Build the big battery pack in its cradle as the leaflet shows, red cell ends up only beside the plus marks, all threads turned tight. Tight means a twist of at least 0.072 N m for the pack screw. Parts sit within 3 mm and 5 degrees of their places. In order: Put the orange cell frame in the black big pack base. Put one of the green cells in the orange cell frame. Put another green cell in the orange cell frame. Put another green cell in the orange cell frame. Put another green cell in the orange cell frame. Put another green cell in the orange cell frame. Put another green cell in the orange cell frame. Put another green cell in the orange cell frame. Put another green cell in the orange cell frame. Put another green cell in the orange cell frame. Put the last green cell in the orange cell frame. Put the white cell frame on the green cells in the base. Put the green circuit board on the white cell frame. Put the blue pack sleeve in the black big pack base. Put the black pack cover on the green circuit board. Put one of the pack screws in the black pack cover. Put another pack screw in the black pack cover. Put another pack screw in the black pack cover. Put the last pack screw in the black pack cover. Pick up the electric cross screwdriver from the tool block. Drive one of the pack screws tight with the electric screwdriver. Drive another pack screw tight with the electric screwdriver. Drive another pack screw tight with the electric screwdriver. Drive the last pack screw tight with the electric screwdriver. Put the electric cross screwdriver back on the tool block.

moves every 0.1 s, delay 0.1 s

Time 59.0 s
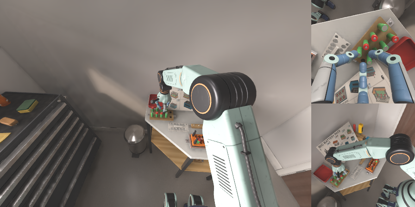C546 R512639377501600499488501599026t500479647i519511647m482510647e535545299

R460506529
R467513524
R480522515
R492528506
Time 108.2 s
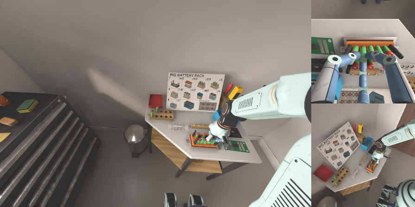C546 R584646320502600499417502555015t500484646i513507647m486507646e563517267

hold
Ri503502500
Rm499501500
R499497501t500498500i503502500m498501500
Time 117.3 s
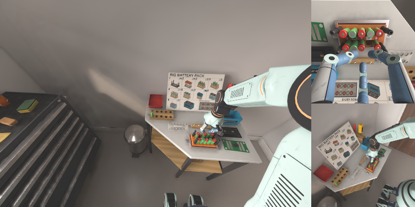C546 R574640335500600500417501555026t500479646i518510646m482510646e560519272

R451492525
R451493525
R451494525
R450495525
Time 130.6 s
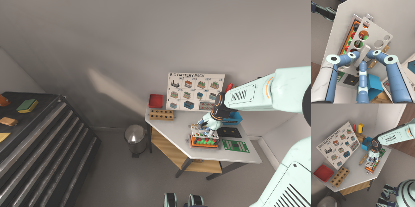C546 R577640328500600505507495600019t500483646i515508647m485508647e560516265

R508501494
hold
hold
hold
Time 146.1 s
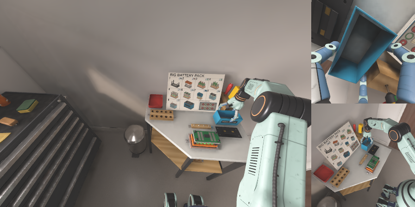C546 R636653371500600500506500600102t500436646i550529646m451529646e592561302

Rt500505500i497498500m502498500
Rt500509500i492495500m505496500
Rt500513501i488493500m509494500
Rt500512501i489492500m511492500
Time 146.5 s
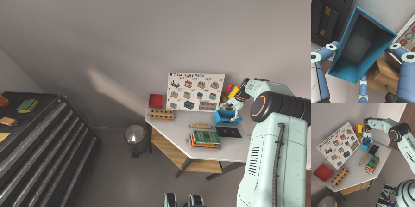C546 R636653371500600500506500600096t500438646i546528646m455528646e592561302

Ri492492500m509492500
Ri495492499m506491499
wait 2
R500490500i497492500m504491499
R498479499
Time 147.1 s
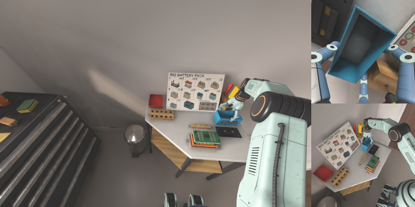C546 R636652371500600499506501600093t500438647i543527646m458527646e592560301

R492469494
R483464487i497491500m503491500
R474466480
R468471476
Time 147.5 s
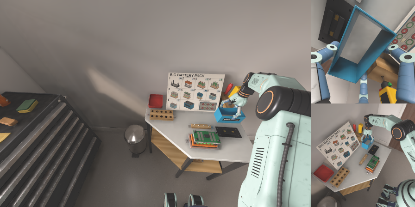C546 R631639367501600500506500600093t500437647i544527647m458527647e586546295

R465477474i498491499m502490499
R463479472
R462483471
R461486471
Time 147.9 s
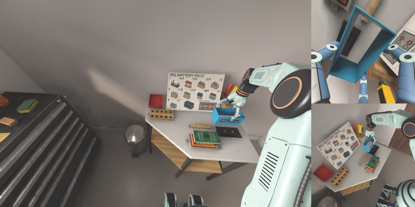C546 R615629356501600500506500600093t500437647i544526647m457526647e575530283

R461490471
R461493471
R460497470
R460500470
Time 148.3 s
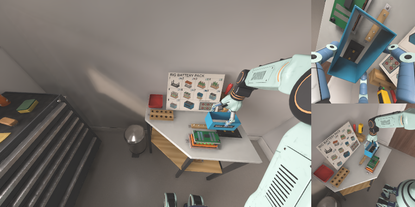C546 R598625343501600500506500600093t500437647i544526647m457526647e566519271

R464502473
R470503478
R477504483
R483503487
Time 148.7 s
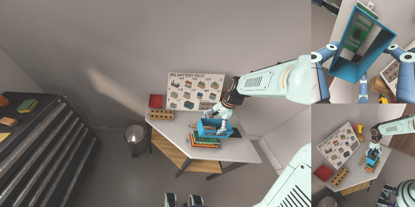C546 R583626332501600500506500600093t500437647i544526646m457526647e560515262

R492501494
R498500498
R500500500
hold
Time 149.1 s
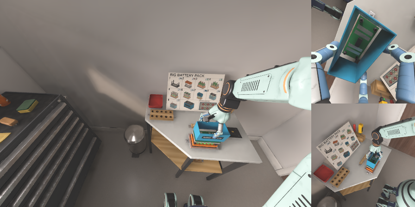C546 R580627330500600500506500600093t500437647i544526646m457526647e559514261

R500500500
R500502500
R500504500500501500500
R500505500
R500506500
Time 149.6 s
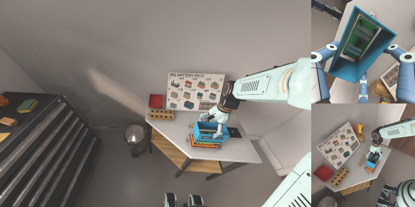C546 R580628330500600500506500600093t500437647i544526646m457526647e560515262

R500506500i499491500
R500505500
R500505500
R500505500
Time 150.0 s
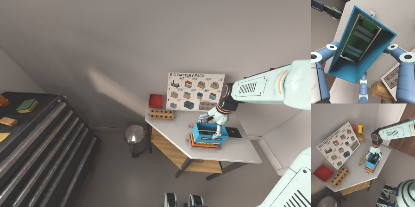C546 R580631330500600500506500600093t500437647i544526647m457526647e560515263

R500505500500500499500
R500505500
R500506500
R500506500
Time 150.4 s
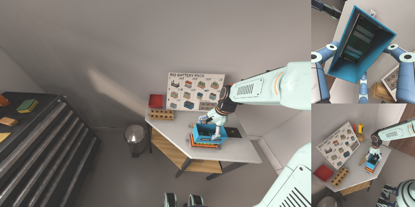C546 R580633330501600500506500600093t500437647i544526647m457526646e560516265

R500505500
R500505500
R500505500
R500505500
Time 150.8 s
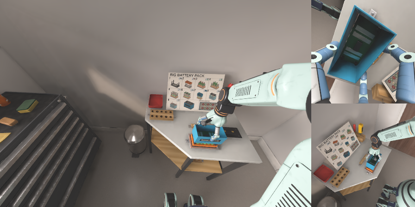C546 R580636330501600500506500600093t500437647i544526647m457526646e561517266

R500505500
R500506500
R500506500
R500505500
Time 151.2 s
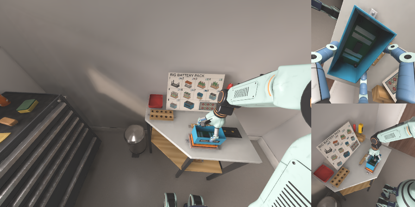C546 R580638330501600500506500600093t500437647i544526647m457526646e561517268

R500505500
R500505500
R500505500
R500505500
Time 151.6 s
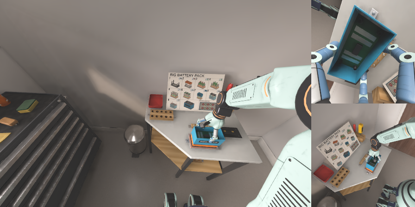C546 R580641330501600500506500600093t500437647i544526647m457526646e561518269

R500505500
R500506500
R500506500
R500505500
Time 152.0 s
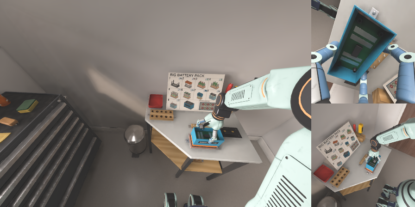C546 R580643330501600500506500600093t500437647i544526647m457526646e562519271

R500505500
R500505500
R500505500
R500505500
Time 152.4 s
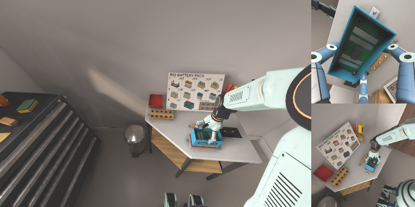C546 R580646330501600500506500600093t500437647i544526647m457526646e562520273

R500506500
R500505500
R499504500
R499503499t500507501i499496500m501495500
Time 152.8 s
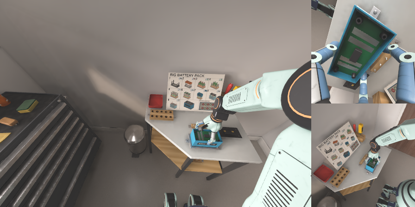C546 R580648330501600500506500600093t500437647i544526647m457526646e563521274

Rt500501500i500499500m500499500
R500500500t500498500i502501500m498501500
Rt500496500i504502500m496502500
Rt500492500i512506500m487506500
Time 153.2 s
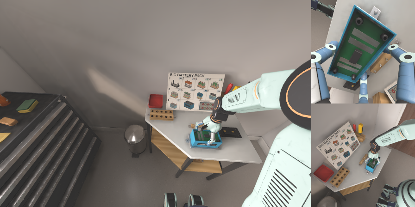C546 R579649330501600500506500600098t500434646i545527647m456527647e563521274

Rt500491500i515508500m484508500
Rt500498500i511505500m488506500
Rt500504500
hold
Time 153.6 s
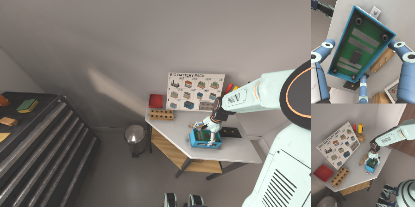C546 R579649330501600500506500600120t500432646i559534647m441534647e563521274

Rm500499500
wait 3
R500488500
R503475501t500506500i496498499m504498499
R513471504t500512500i491495499m510495499
R525473508i491495500m510494500
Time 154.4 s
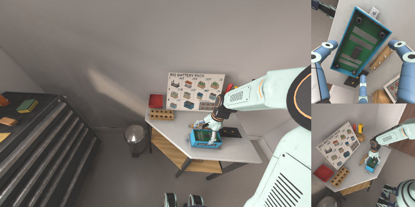C546 R581641330501600500506500600114t500435646i557532647m444532647e562518270

R538484513t500507500i489494500m511494500
R548497516t500504500i490495500m505497500
R550510517500501500500t500504500i496498500m505497500
R549518517500501500500t500506500i496498500m504498500
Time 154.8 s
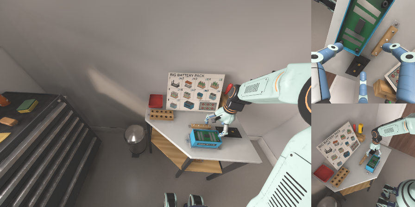C546 R599636336501600500507500600090t500445647i544526647m454526646e570522275

R547523516t500497500i497498500
R546526515t500503500i489493499m510494499
R542526514t500501500i499499500m502499500
R537525512t500510499i492495499m508495499
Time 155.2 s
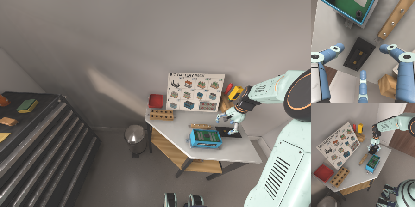C546 R619647342500600499507501600078t500447647i538522646m461523646e582534285

R527520509t500503500i504503501m496502501
R518514507501500500500
R509507503
Ri503501500
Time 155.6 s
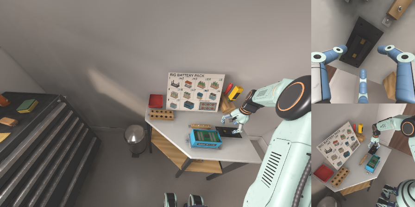C546 R630654346499600500507501600078t500452646i540524647m459523647e588541289

hold
hold
R500506499
R500513497
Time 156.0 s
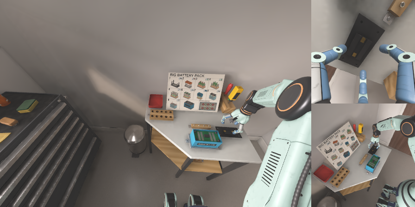C546 R630655346500600500507500600081t500452647i542524647m458524647e588541290

R500519497
R500521498
R500517499
R500511500
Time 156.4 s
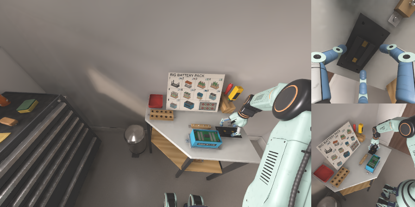C546 R630663345500600500507500600081t500452647i542524647m458524647e590544292

R500506500
hold
hold
Rt500505500i496498500m504498500
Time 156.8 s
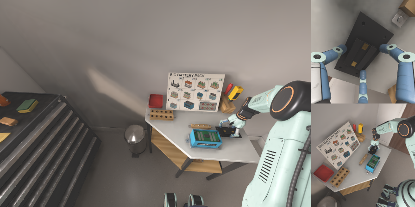C546 R630665345500600500507500600081t500452647i542524647m458524647e590545292

hold
Rt500505500i495498500
Rt500505500i495498500m504498500
Rt500505500i495497500m504497500
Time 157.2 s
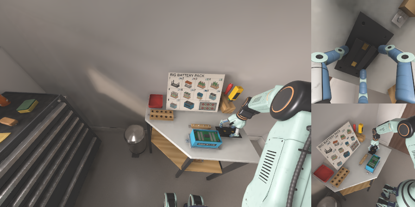C546 R630665345500600500507500600071t500457647i538522647m461522647e590545292

Rt500505500i495497500m504497500
Rt500499500i495497500m504497500
Rt500501500i499499500m501500500
Rt500505499i496497499m505497499
Rt500509498i492495497m508495498
Rt500511497i489493496m511493497
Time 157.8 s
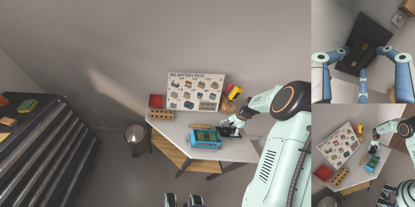C546 R630665345500600500507500600063t500460647i533520646m466520646e590545292

Ri491493497m508493498
Rt500512497i494492498m507493498
Rt500511498i495491499m505493499
Ri496491499m504492499
R500498500
R500489500
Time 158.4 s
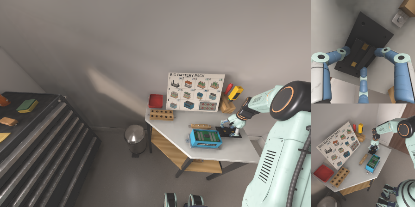C546 R630665345500600500507500600058t500460646i530519646m469519646e590545292

R500477500
R499464500
R497455499i497491498m503492498
R486456495
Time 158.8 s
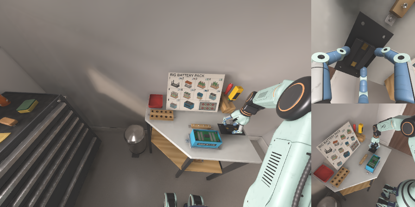C546 R630650345500600500507500600058t500460647i530519646m469519646e586538287

R474461491
R463470487m502492499
R457480485
R454488484
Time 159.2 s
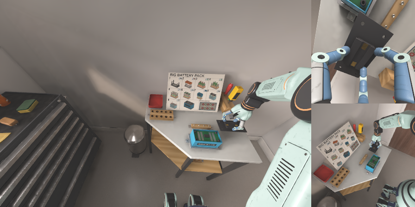C546 R615636340500600500507499600058t500459647i530518646m469518646e576526278

R452495484i498491499m502492499
R451501484499499501500
R452504484
R456506484
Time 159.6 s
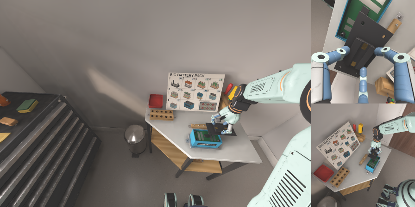C546 R593636333500600500506500600059t500459647i530518646m469518646e566519270

R462507486
R471507490
R481505494
R491503497
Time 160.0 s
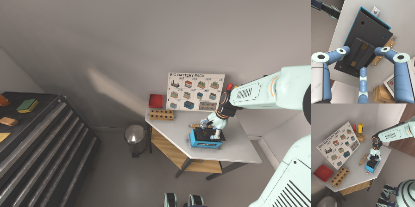C546 R580639328500600500507500600059t500459647i530518646m469518646e561517267

R497501499
hold
hold
R500501500
R501503501
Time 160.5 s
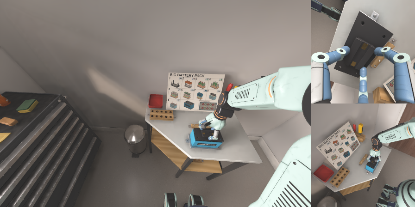C546 R579639328500600500506500600059t500459647i530518646m469518646e561517267

R501505501
R500505501
R500504500
R500503500
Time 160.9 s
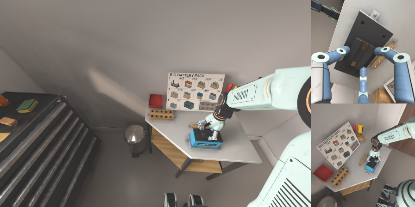C546 R579641328500600500506500600059t500459647i530518646m469518646e562518269

R500503500t500507499i498495499m501496499
Rt500501500i500499500m500499500
Rt500498500i502501500m498501500
Rt500496500i504502500m496502500
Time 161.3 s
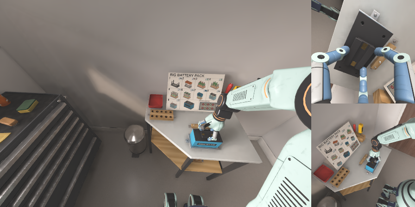C546 R579642328500600500506500600061t500457647i531519646m468519646e562518269

Rt500492500i511505500m491505500
Ri510505500m491505500
Rt500498499m494503500
Ri503502500
